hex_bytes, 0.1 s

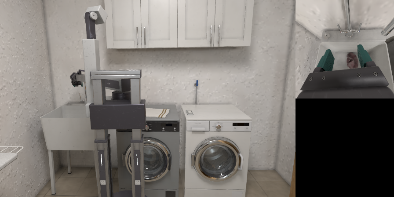R -747 332 2280, -9 58 81, 99 0 11, 66. Base. Camera 1461, 0 21 98, 100 2 0

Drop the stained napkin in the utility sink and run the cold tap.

7E58597F48188007EE4C2800800800
